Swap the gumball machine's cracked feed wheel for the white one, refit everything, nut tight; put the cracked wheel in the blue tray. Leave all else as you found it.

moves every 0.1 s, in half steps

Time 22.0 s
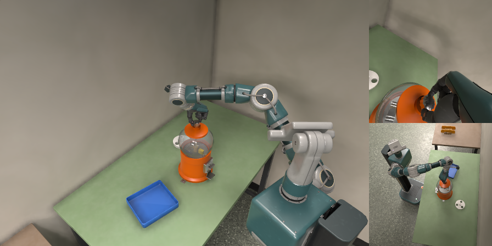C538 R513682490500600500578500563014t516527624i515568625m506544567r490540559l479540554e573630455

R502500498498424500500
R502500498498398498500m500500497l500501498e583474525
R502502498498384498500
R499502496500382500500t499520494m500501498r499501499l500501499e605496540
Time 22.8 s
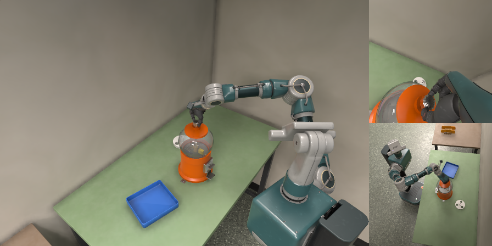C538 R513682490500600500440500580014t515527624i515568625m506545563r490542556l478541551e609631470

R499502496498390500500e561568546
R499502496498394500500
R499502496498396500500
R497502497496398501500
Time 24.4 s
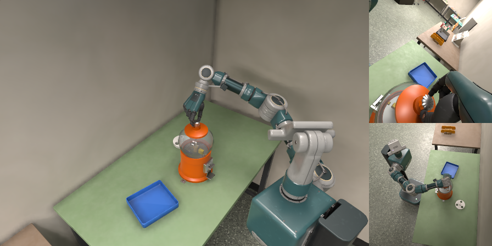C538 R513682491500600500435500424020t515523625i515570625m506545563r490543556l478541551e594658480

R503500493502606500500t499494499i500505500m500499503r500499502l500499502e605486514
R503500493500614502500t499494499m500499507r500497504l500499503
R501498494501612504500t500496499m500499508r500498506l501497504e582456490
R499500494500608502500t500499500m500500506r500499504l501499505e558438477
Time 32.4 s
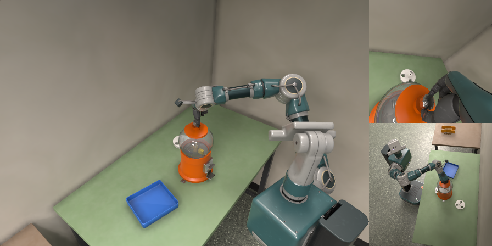C538 R514682490500600500479500598015t516526624i515569625m507544565r490541558l479540553e599626464

R499500494498384500500t501515496i503485496r500501498l500501498
R499500494498384500500t501517495i503483495m500501498
R497500495498386500500t501518495i503481495r500501499l500501499e563570545
R496500493498390500500m500501499l500501499e539584547
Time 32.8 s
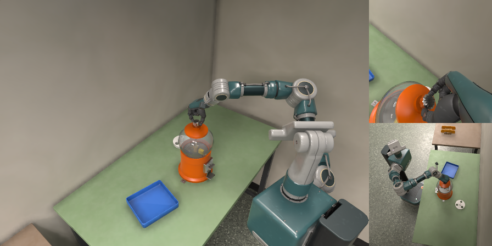C538 R514682491500600500415500553015t515527624i515569625m507544563r490542557l478541552e616637474

R496500493500392500500r499501499e513598548
R499500494498392500500t503518495r499501499
R499500494498392498500
R498500492498390498500
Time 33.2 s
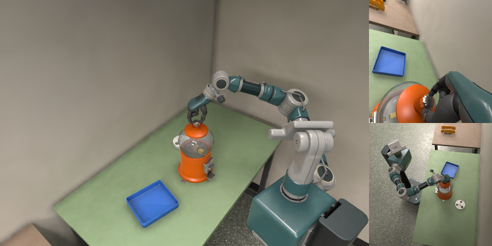C538 R514682491500600500402500482015t514526624i515568625m507545563r490543556l478542551e615654482

R498498492498386498500
R499498494498382498500e392526495
R499498494500392498500
R501498494500416498500
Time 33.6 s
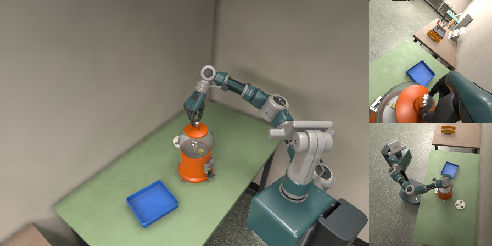C538 R513682491499600500441500419015t516526624i515567625m507545563r490543556l478542551e596660481

R503498493500446498500t501511497i502490497
Rt499501500i500499500
R503498493502502498500t499500500i500501500
R503498495502526498500t499500500i500502500e526494505
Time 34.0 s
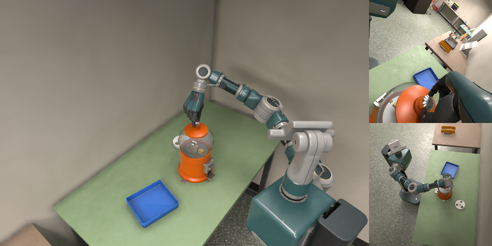C538 R513682491500600500452500412019t514523625i515569625m507545563r490543556l478542551e589660479

R501500496502554500500t500499500i500503500
R501500496502584500500t501499500i500503500
R501500496500604500500t501494499i500505500m500499504r500498502l500499501e601486513
R501500496500614502500m500499506r500498506l500500503
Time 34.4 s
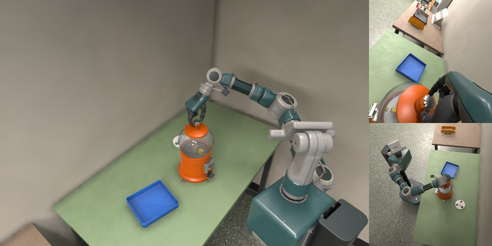C538 R514682491501600500411501454024t515520624i515573625m507544565r490541557l478541552e605658482

R499500494500614502500t500497500m500500506r500500505l500499504
R499500494502610502500m500500506r500500503l501498506
R499500496502606502500m500500505r500500502e534442478
R499498496502604502500r500500502
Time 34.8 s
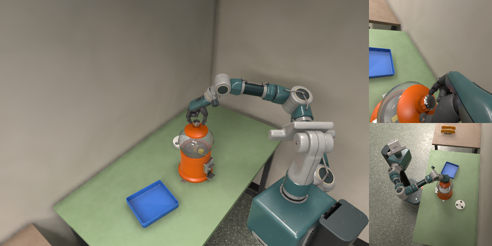C538 R514682491501600500404501529026t515518625i515575625m507544573r490541562l478539558e617649480

R499498496502604502500m500500502r500500502l500500502
R499500496502608502500r500500502e464436467
R500498498502608502500t500503500i500498500r500499503
R500496498502590500500t500509500i500493500
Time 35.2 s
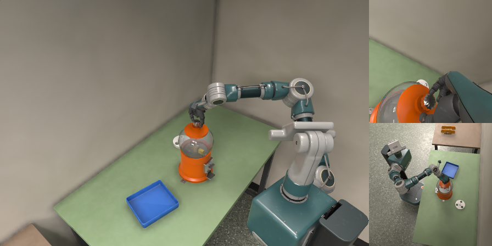C538 R513682490499600500448500585024t515520625i515574625m507544574r490540566l478539559e612636473

R500498498502566500500t500505500l501500500
R500500498502536500500t500506499m500500499r500500499e470482486
R502498498500510500500t501510497i502490497m500500497r500500497l501500498
R501498496500482498500t501512497i502488497
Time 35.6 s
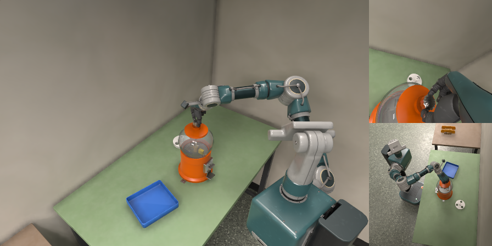C538 R513682490499600500466500594016t515526624i516569625m507544572r490540564l479539558e606632470

R501498496500456498500m500500497r500500497l501500497
R499498496500426498500t501513497i501486497m500500497r500500497
R499496496498402500500m500500497r500500497l501500498e556552533
R499496494498392500500t500515496i502484496m500500497r500500497l500500498
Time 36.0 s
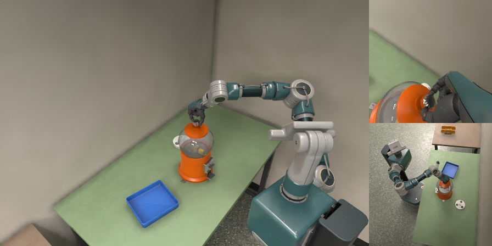C538 R514682491501600500422501563015t516527624i515569625m507544568r490540561l479539555e614639475

R499496494498394500500t500517495i503481495m500500497l500500498
R499494494498396500500m500500497r500501497l500500498
R499494494498396500500t500515496i502483495m500500497l500501498
R499494496500392502500t500507498i501490497m500500497r500501498l500501498
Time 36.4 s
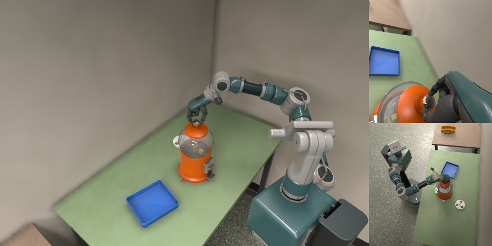C538 R514681491501600500400501495014t515527624i515569625m507544564r490540558l479540553e616652481

R497492497500388500500i501490498m500501498r500501498
R497492497498386500500t501509498l500501499
R497496497498386498500t501513497i502489497r500501499l500501499e391518489
R500498498500400500500t501515496i502487496r499502499l500501499
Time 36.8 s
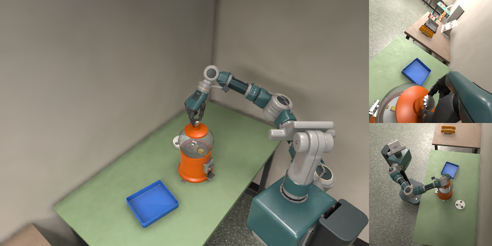C538 R513680491500600500433499426016t515526624i516568625m507545563r490542556l478541551e600659482

R499496496500424500500t501517496i502485496
R501498496500454498500t502519494i502484495
R501500496502480498500
R501500496
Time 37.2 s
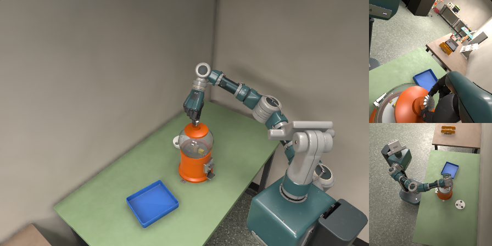C538 R513680491499600499456499410015t515526624i515568625m507545563r490543556l478542551e588659479

Rt501519495
Rt500511498i501490498
R499496496t500509498i501492498
R499490496
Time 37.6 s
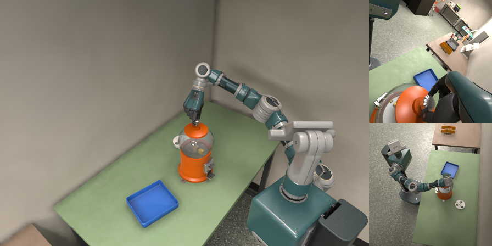C538 R513680491500600500456500410016t515526624i515568625m507545563r490543556l478542551e588659479

R502482498t501510498
R506476501500502498500
R520474508502508498500
R537476518502514500500
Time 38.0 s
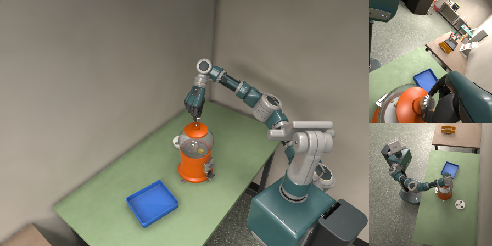C538 R516676492501600500453501412016t515526624i515568625m507545563r490543556l478542551e587657478

R558482532500520500500t501511497i501489497e558494514
R577490542500526500500t501513497i502487497e576500518
R584504547500530500500t501516496i502486496e590508519
R584516547500532500500t502517495i503484496
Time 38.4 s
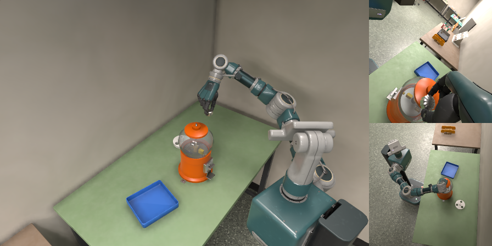C538 R531675502500600500438500422015t515526624i515568625m507545563r490543556l478542551e603657482

R571538542500534500500
R558560532500534500500t501518495i502482495
R546582525500534500500
R537598520500534500500e580548501
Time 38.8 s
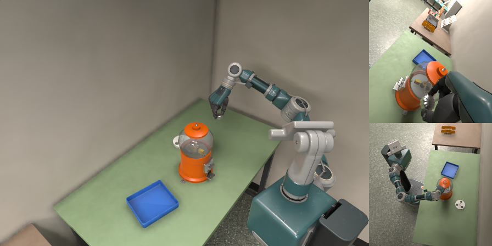C538 R543688509500600500421500439015t515527624i515568625m507545563r490543556l478542551e621665484

R533606517500534500500t502519495i503481495e577546495
R531608518502534502500e567546496
R531606518502534502500e565544490
R533608517500534500500
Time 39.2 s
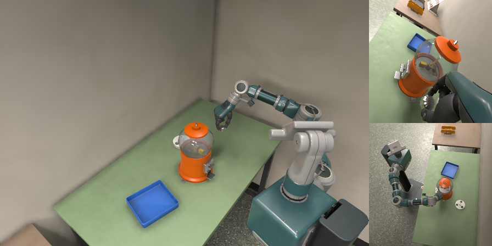C538 R549711513500600500408500460015t515527624i516568625m507545563r490543556l478542551e636674483

R533608517500532500500
R531606518500532502500
R531606518500532502500
R530604516500534500500e536526486
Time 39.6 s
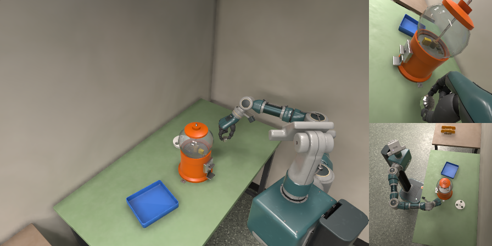C538 R556733518500600499402500482015t515527624i516568625m507545563r490543556l478542551e645682480

R528600514502530500500
R521590510502524502500
R514580507500516500500
R507564503500508500500
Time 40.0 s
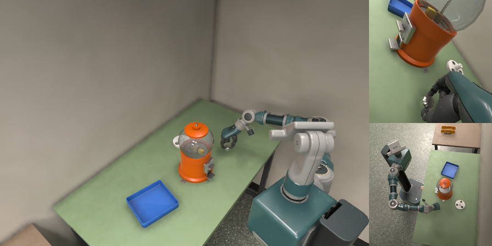C538 R560749520500600499400500497015t515527624i516568625m507545563r490543556l478542551e649687478

R502546500502504500500
R502532498
R499520496
R499510496t502518495i502482495
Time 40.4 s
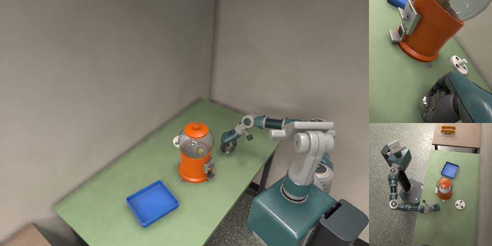C538 R560758521501600500400501499015t515527624i516568625m507545563r490543556l478542551e649690478

R499504496t501509498i501491498
Rt500499500i500501500
R500500498500502500500
Rt500499500i500501500
Rt500498500i500502500
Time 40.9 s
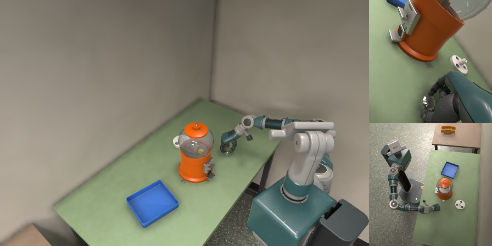C538 R560758521501600500400501500018t515525624i516570625m507545563r490543556l478542551e649690478

Rt500497500i500503500
Rt500491500i500508500m500499505r500499502l500499501
Ri500506500m500499506r500498506l501498505
Rt500495500i500503500m500500506r500499505l501499504
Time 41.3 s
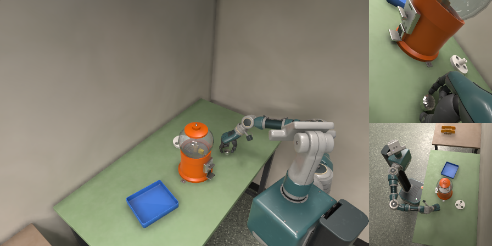C538 R560758521501600500400501500028t515517624i516577626m507544567r490541558l478541553e649690478

Rm499500506l501498504
R500494498m499500505r501498503l500499504
R500488498r501498504l500499504
R499474496m500500502r500499503l501500502
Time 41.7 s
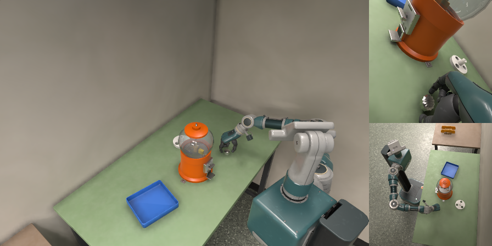C538 R560757521500600500400500500030t515516624i516577626m506544573r490539564l478539558e649690478

R499462494502498500500i499501500l501500501
R494442491504496501500t500495500i499505500r500501501e508474498
R489426488508492500500r500501501
R486408483510488500500
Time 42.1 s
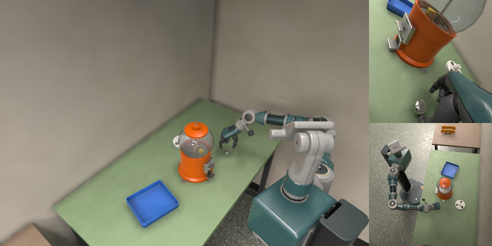C538 R559746520500600503400500497035t515513624i515581626m506544574r490540565l479539559e650685478

R483400479515486501500
R479394478517486502500
R476392477517484502500
R476390477516482500500e494464501
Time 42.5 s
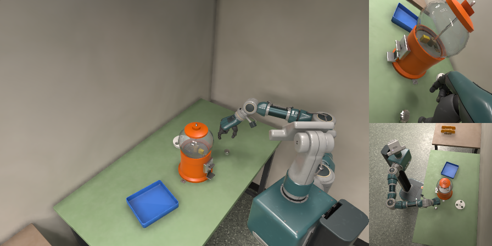C538 R555726517498599514401500487037t515511624i515582626m506544574r490540566l479539559e651680478

R476390477517482502500
R478394474519482502500
R477398472519482504500
R473406471520482506500
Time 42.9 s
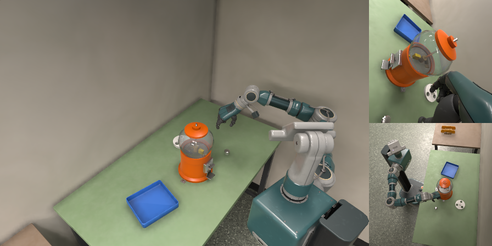C538 R550704512493596526403500474037t515511624i515582626m506544574r490540566l479539559e649673478

R470414468520480508500
R467426462525478509500
R464438459527478510500e494478499
R459448456527476510500
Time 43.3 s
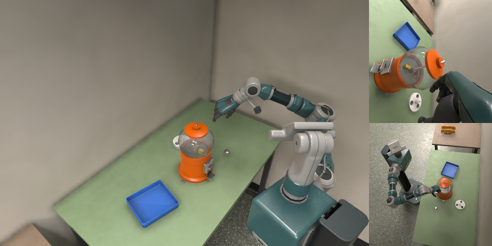C538 R544688506483590540408500460037t515511624i515582626m506544574r490540566l479539559e647669479

R459452454525476513500
R457460452526476515500
R454468449526478517500
R451476443527478519500
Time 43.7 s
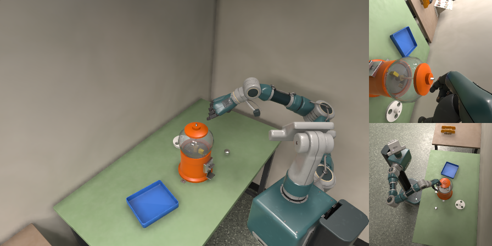C538 R534679497467579552416501446037t515511624i515582626m506544574r490540566l479539559e644667479

R448484440525478519500
R451488443523480520500e491502504
R456492450520482518500e493502504
R467492460516486515500
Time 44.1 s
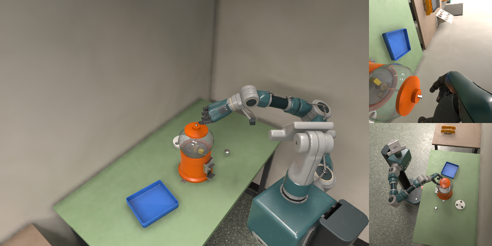C538 R524676487450564558424500435037t515511624i515582626m506544574r490540566l479539559e642667480

R477496472510490510500
R486498485505494505500
R494498491
hold
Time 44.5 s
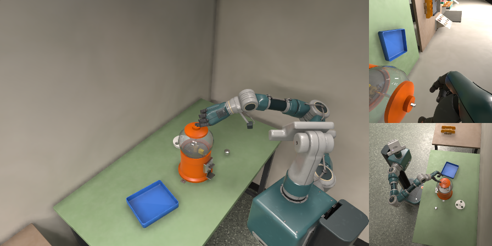C538 R520675484444559559427500431037t515511624i515582626m506544574r490540566l479539559e640667481

hold
R500502498
R496506501
R493512506
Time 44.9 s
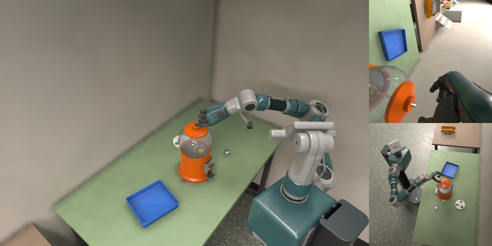C538 R520676484444559558427500431037t515511624i515582626m506544574r490540566l479539559e640667481

R490522508
R487530513
R483538516
R481542516
